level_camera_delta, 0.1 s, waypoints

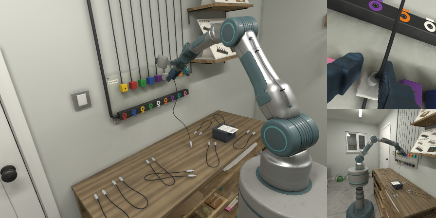R 11 274 1279, -52 69 51, -71 0 -71, 27. Base. Camera 716, -3 35 94, 100 9 0

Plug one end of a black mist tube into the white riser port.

R510484487501499500500 B500500500
